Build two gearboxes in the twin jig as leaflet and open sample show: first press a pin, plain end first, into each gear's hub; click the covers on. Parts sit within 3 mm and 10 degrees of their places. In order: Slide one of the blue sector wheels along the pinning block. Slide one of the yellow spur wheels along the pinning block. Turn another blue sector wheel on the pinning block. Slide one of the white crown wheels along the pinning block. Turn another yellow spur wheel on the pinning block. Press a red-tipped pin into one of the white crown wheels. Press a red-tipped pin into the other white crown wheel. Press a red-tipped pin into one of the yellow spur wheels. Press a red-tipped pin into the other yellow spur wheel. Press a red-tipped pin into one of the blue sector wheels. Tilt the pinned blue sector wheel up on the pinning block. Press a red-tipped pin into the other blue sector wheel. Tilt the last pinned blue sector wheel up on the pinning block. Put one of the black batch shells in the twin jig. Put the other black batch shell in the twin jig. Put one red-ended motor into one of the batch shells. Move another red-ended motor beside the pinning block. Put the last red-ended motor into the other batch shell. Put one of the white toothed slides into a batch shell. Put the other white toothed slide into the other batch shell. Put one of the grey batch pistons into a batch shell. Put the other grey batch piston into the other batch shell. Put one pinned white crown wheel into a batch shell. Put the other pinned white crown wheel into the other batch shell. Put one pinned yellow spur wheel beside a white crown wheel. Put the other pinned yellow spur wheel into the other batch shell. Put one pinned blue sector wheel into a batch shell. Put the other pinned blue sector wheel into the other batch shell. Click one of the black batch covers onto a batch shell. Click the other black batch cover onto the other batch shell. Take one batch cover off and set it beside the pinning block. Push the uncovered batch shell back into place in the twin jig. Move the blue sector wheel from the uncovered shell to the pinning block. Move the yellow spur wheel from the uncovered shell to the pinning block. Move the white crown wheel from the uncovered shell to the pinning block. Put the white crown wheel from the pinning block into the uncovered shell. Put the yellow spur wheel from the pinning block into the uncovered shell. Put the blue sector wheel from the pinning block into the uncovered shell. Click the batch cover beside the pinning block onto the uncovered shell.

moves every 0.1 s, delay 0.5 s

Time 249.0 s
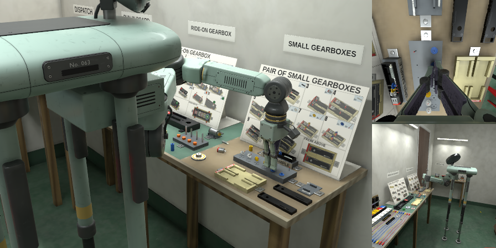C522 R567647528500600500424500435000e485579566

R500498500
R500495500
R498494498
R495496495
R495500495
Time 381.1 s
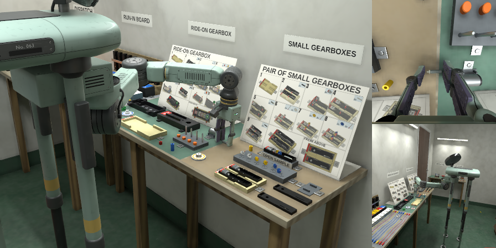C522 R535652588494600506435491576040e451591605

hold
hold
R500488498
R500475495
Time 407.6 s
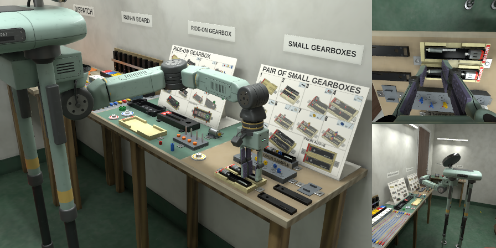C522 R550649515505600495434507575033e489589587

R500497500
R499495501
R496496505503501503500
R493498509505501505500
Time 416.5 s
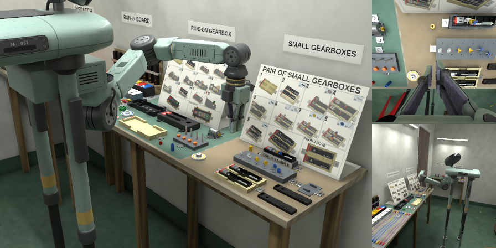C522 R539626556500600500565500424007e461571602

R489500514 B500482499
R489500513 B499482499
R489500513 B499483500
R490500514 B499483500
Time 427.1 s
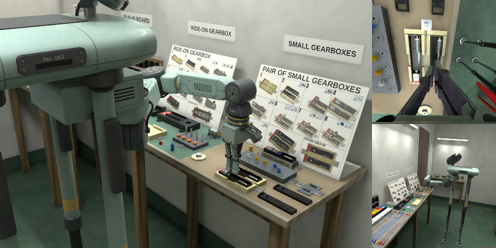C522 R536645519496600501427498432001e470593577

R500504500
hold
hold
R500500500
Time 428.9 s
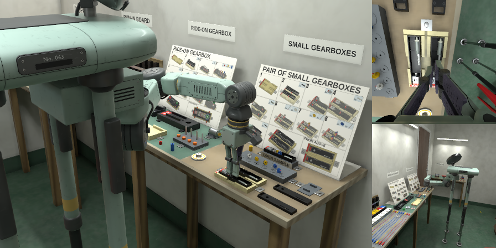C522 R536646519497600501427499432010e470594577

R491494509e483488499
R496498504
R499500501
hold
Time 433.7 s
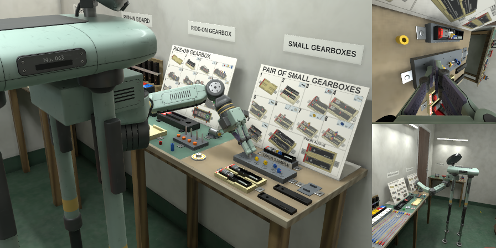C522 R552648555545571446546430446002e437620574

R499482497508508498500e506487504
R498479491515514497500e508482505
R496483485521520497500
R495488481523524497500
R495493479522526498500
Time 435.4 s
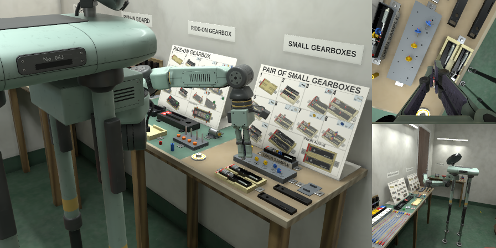C522 R546640531506599490449494414001e462591578

hold
hold
hold
hold
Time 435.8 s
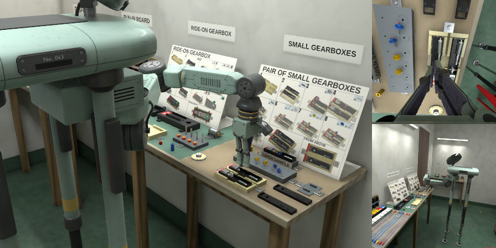C522 R545645527496600501427498432001e472588576

hold
R500501499
R501503499501500501500
R501504499
R502505499
R501506499
R500506500
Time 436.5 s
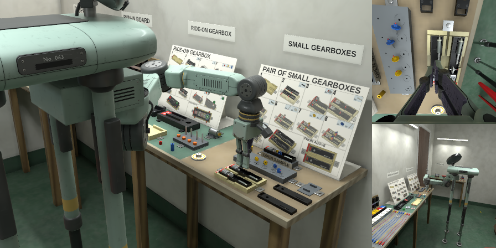C522 R545645527496600501427498432001e472588576

hold
R500501500
hold
hold
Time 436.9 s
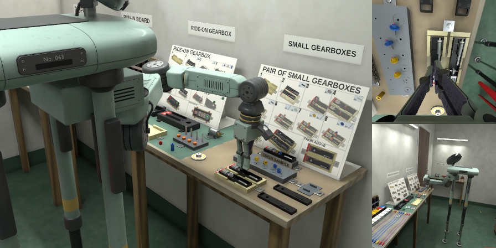C522 R545647527495600502427498432001e474588576

hold
hold
hold
hold
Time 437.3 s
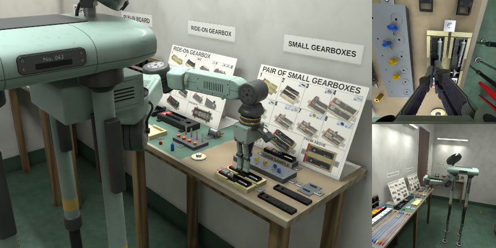C522 R545648527495600502427498432001e474589576

R500501500500500501500
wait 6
R500500500500500500510
R500500500500500500504
R500498500
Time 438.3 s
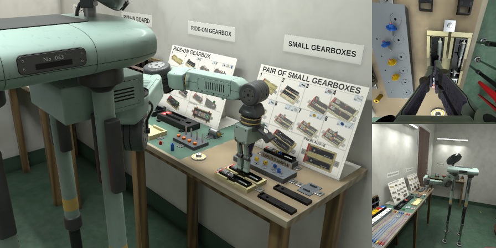C522 R545648527494600502427497432001e474589576

R500495500
R500490501
R499486501
R496483503
R493483507
R491485511
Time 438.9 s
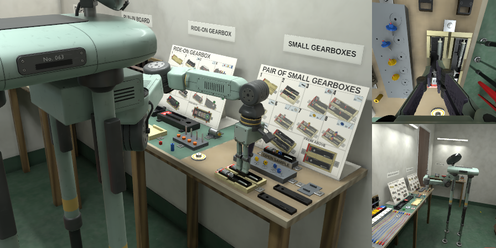C522 R545648527494600502427497432010e474588576

R490489512
R492494510
hold
hold
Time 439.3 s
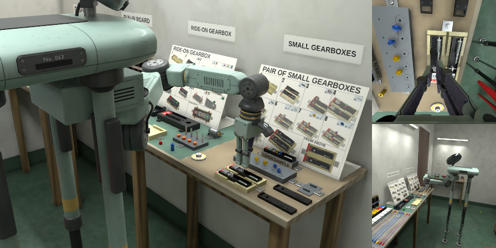C522 R544642528494600502427497432010e472585576

hold
R502500505497487496503
R504500509493474493503e478512503
R505500512491468492503e472516504
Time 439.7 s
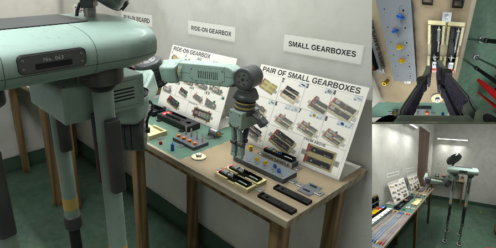C522 R541638532494600502427497432010e467584576

R506501511490468493495
R506501512489468494500
R505501512488468494500
R505500512488469495500
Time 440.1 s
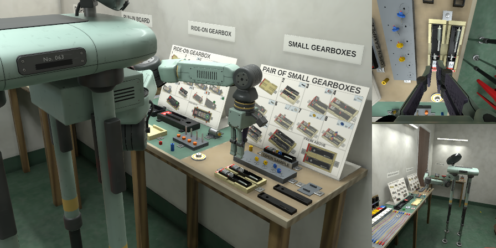C522 R541638533497600499435498424013e462586577

R506500511487470497500
R506500511485470498500
R505500511484471499500
R505500512483471499500
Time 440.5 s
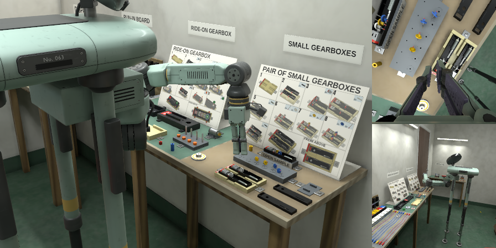C522 R544638538510598486475488404006e452592578

R505500511483472500500
R505500510482473501500
R505500510482475502500
R503500507488484501500
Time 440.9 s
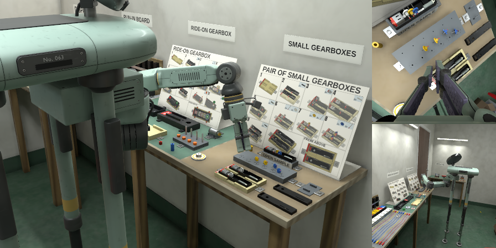C522 R546638543524593474518469407006e443598577

hold
R500500500500499500500
hold
hold
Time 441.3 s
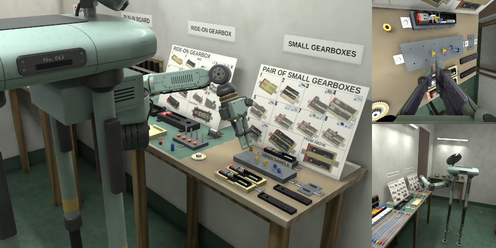C522 R548638547536585463552448432006e437604576

hold
hold
hold
R510506503500502500500
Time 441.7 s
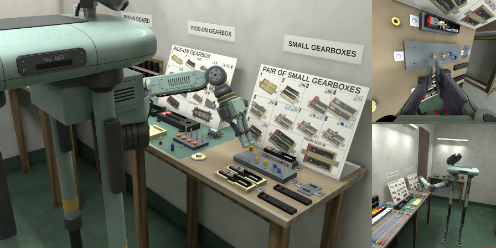C522 R549638548539583460558444441006e436605575

R519512505500503500500
R520516503500503500500
R515516499500503500500
R509513497
R506510496
R503507497
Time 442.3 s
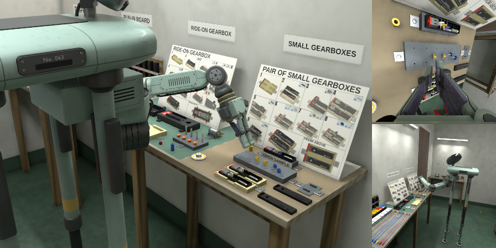C522 R551639549539583460557444440006e440605576

R502505497
hold
R501501499
hold
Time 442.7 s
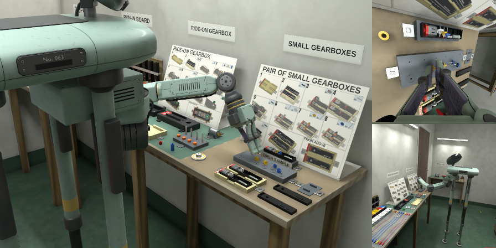C522 R557646549537583458555444438006e445608577

hold
hold
hold
R500500500501500501500
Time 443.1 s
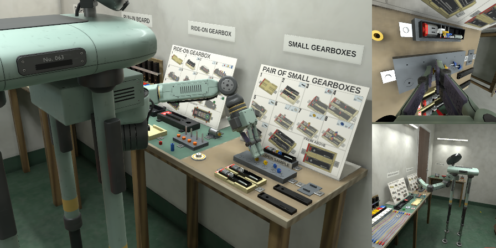C522 R558647548537583459555444438006e445608577

hold
hold
hold
R500500500500500500494
hold
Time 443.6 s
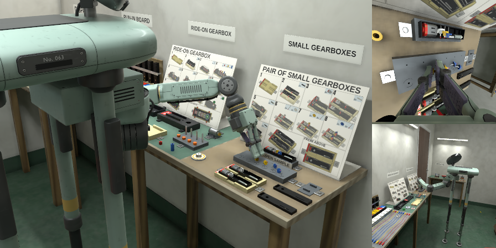C522 R558647548537583459556445438006e446608577

hold
hold
hold
hold
hold
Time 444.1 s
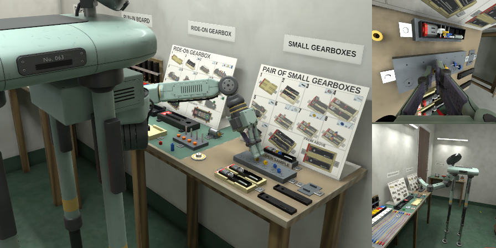C522 R558647548536584459556445437003e446608577

hold
hold
hold
R498491498504505499500
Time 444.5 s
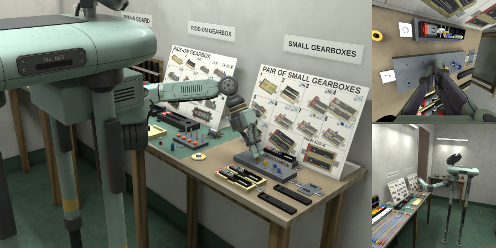C522 R558647548536584459556445437002e446608577

R496482495508511498500
R492479489513519498500
R488484483515525498500e509485502
R485490478516528498500
R484495476516529498500
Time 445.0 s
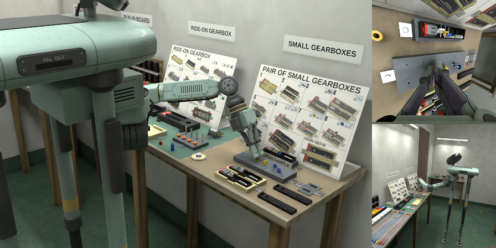C522 R558646548536584460554446435001e446607577

R483498476516529499500
R484500477514529500500
R484501476513530502500
R484501476512530502500
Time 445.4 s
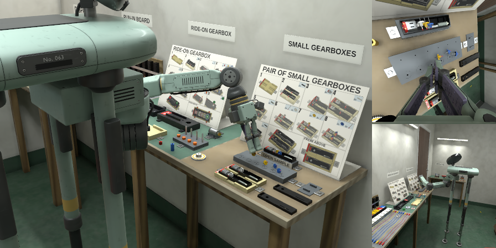C522 R553639541527591468527461412001e449600578

R483500476511530503500
R483501477510530504500
R484504476510532505500
R485507478509530505500
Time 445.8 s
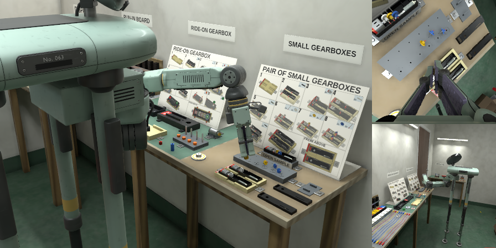C522 R546639531516596479487481403001e454594578

R490512486507524505500
R495516493504518504500
R498512498502510503500
hold
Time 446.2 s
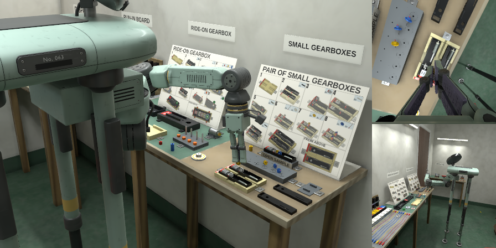C522 R539640521504599490446494416001e462589577

hold
hold
hold
hold
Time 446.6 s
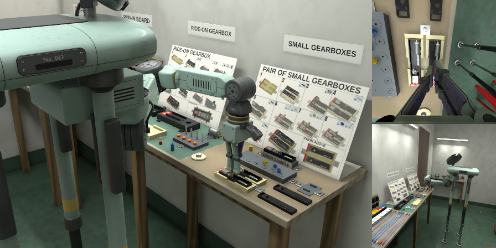C522 R536645517497600497425496434001e469589577

hold
R501502499500500499500
R501504499501500499500
R500504500
R500504500501500500500
R500505500
R500506500
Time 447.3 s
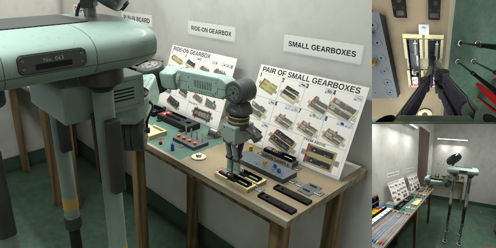C522 R536645517497600498425496434001e469589577

R500504500
hold
hold
hold
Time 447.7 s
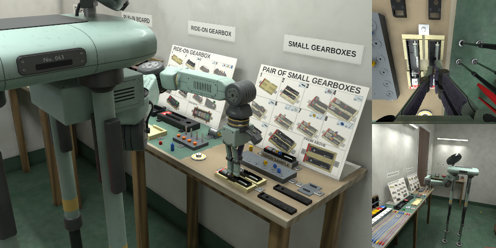C522 R537647517498600499425497434001e470589577

hold
hold
R500500500501500499500
hold
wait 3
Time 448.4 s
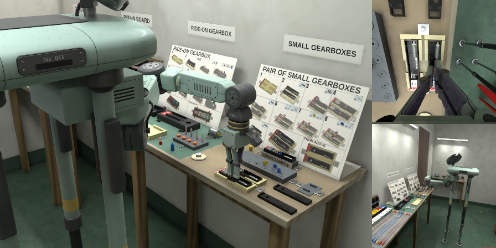C522 R537648517497600499425497434001e470589577

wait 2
R500500500500500500510
R500500500500500500504
R500498500
R500495500
R500490501
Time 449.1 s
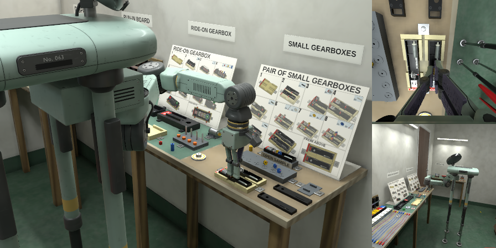C522 R537648517498600500425499434001e470589577

R499486501
R497484504
R494483508
R491486511
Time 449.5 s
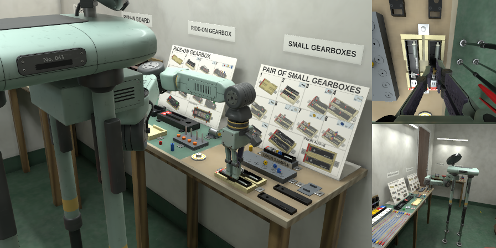C522 R537647517498600500425499434010e470589577

R490489512
R492493509
R496498504
R499500501
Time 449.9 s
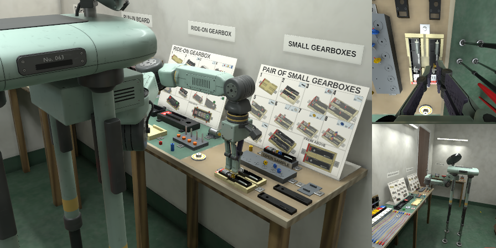C522 R535641519499600500425499434010e467586577

hold
hold
R506500505497487497503e492509502
R513501510493475494500e484512502
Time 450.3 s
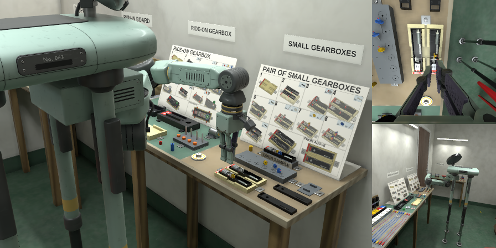C522 R532638522499600500425499434010e461585577

R516501514490469494500e480513502
R516501514489468495495
R516500513488468495500
R516500513488469496500
R516501513487469497500
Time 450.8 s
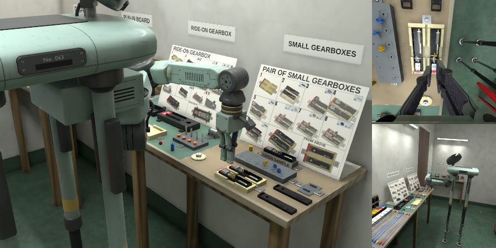C522 R534638524501600497434499425011e458588577

R516501513486469498500
R515500513485470499500
R516500514484470500500
R516500514483471501500
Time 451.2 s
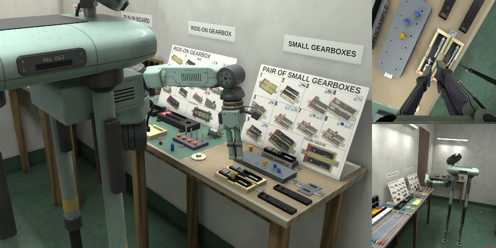C522 R540638529513598484473488405006e451593578

R516501514482472502500
R515500512482474503500
R513500511484477503500
R508500507490485502500
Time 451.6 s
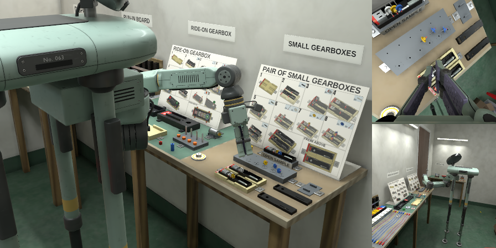C522 R547638535525593472515468407006e446598577

hold
hold
hold
hold
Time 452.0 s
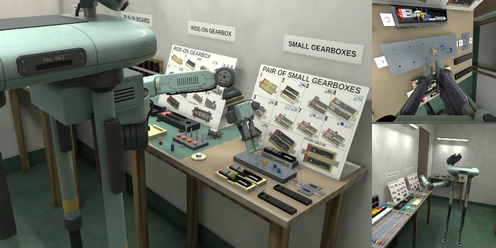C522 R554638540535585461550448431006e444603577

hold
hold
R510506503500501500500
R519512505500502500500
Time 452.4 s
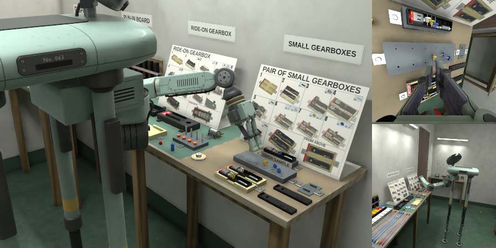C522 R555638542538583459557445439006e444604577

R520515503500503500500
R514514500500503499500
R509512497
R505510496
R503508496
R502506497
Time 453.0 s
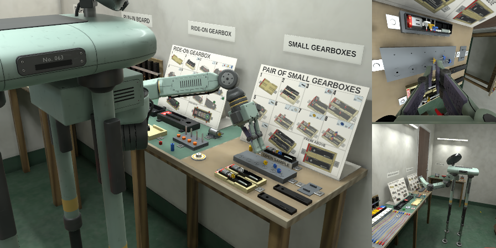C522 R560641543537583458555445438006e450605578

R502503498
hold
hold
hold
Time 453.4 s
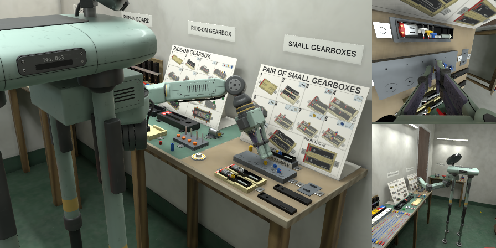C522 R563646542536583457554444437006e452608578

hold
R499500501
R499500501499500499500
hold
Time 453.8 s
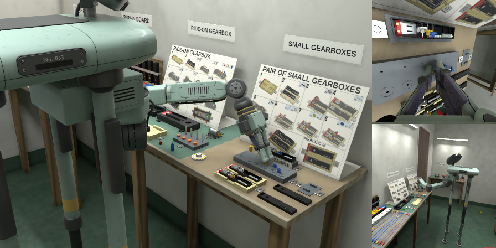C522 R564647541536583458554444437006e453608578

hold
hold
hold
R500500499501500499500
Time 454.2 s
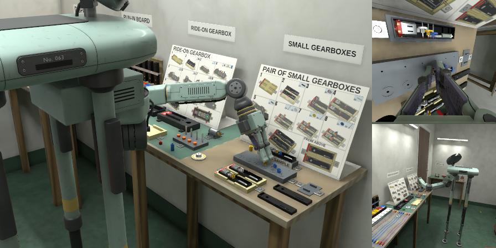C522 R564647541537583457553444437006e452608578

hold
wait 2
R500500500500500500494
hold
hold
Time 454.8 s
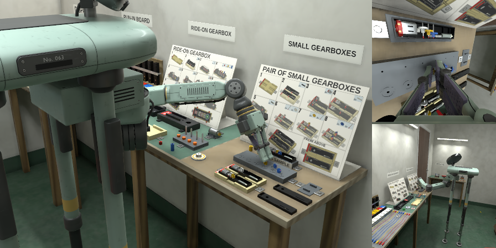C522 R564647541538582457553443437006e451609578

hold
hold
hold
hold
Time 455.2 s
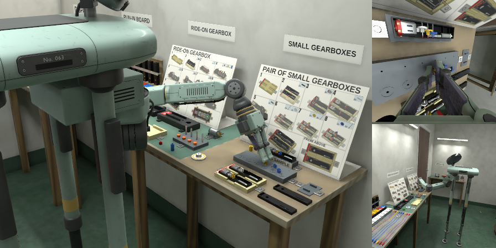C522 R564647541538582458553443437002e451609578

hold
hold
hold
R499492499503505499500
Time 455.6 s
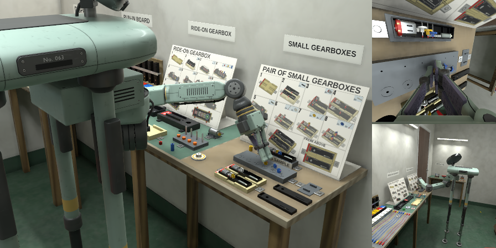C522 R564647541538582458553443437001e451609578

R497485498508510499500e507491501
R494482495513517498500e511485501
R491485492516523498500e510480502
R488490489516526498500
R486493488516528499500
R486495488515528500500
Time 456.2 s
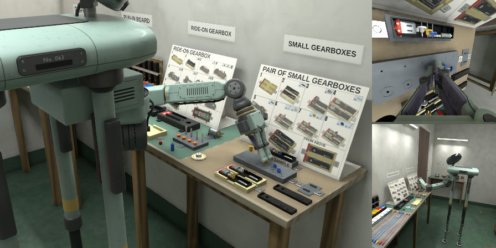C522 R563645541537583458549444433001e453607578

R486498487514529501500
R486500486513529502500
R485501486512529502500
R485501486511529503500
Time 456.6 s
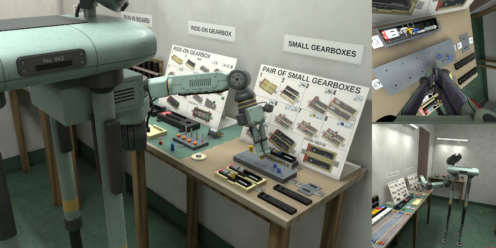C522 R559640537527591467521461410001e457599578

R486502487510529504500
R487505488510530505500
R488508489509529505500
R492512493506525505500
